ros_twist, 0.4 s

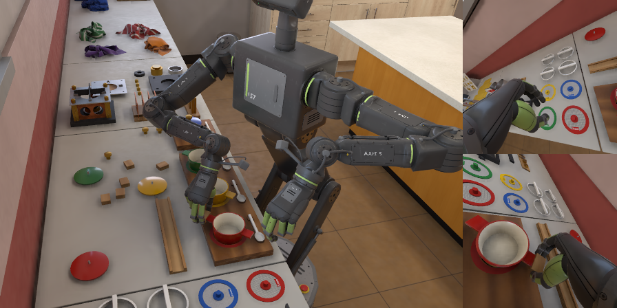R 368 42 64, -1 -1 -100, 93 36 -1, 34, tips 14 21 124, 24 70 125, 6 70 125, -10 43 56, -22 42 51. L 385 337 229, 0 0 -100, -100 0 0, 23, tips 15 -28 124, 24 -66 126, 6 -65 125, -10 -40 66, -21 -39 59. Base. Camera 978 764 936, -58 -59 -56, -73 68 4

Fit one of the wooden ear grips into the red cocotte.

right_twist: {linear: {x: -0.009, y: 0.026, z: 0.001}, angular: {x: 0.00, y: 0.00, z: -0.02}}
right_gripper: {position: 0.019}
right_thumb: {thumb_x: 0.000, thumb_y: 0.000, thumb_z: 0.000}
right_index: {index_x: 0.000, index_y: 0.000, index_z: 0.000}
right_middle: {middle_x: 0.000, middle_y: 0.000, middle_z: 0.000}
right_ring: {ring_x: 0.000, ring_y: 0.000, ring_z: 0.000}
right_little: {little_x: 0.000, little_y: 0.000, little_z: 0.000}
left_twist: {linear: {x: 0.000, y: 0.000, z: 0.000}, angular: {x: 0.00, y: 0.00, z: 0.00}}
left_gripper: {position: 0.023}
left_thumb: {thumb_x: 0.000, thumb_y: 0.000, thumb_z: 0.000}
left_index: {index_x: 0.000, index_y: 0.000, index_z: 0.000}
left_middle: {middle_x: 0.000, middle_y: 0.000, middle_z: 0.000}
left_ring: {ring_x: 0.000, ring_y: 0.000, ring_z: 0.000}
left_little: {little_x: 0.000, little_y: 0.000, little_z: 0.000}
cmd_vel: {linear: {x: 0.000, y: 0.000}, angular: {z: 0.000}}
